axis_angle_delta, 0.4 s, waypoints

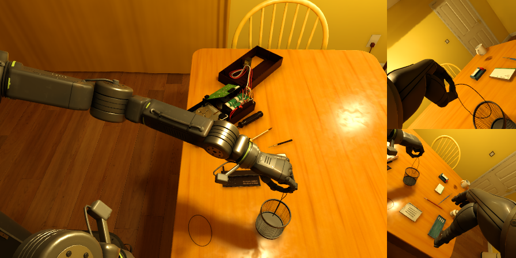R 540 -135 341, 0 0 -100, 100 0 0, 81, tips 13 -10 103, 18 89 104, 3 90 105, -11 90 102, -24 88 86. L 778 102 217, 47 -17 -86, -81 29 -50, 0, tips 14 -34 91, 16 -43 92, 5 -37 54, -8 -35 48, -18 -34 44. Camera 592 -207 808, -6 64 -77, 100 6 -2

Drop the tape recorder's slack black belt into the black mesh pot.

right position: 0.0 0.0 0.0; rotation: -0.67 -0.74 -0.01 0.1
left position: 0.8 0.3 -4.5; rotation: 0.82 -0.41 0.40 0.1; thumb: 0.1 -0.6 -0.3; index: 0.1 0.5 -0.3; middle: 0.0 0.0 0.0; ring: 0.0 0.1 0.1; little: 0.0 0.1 0.1
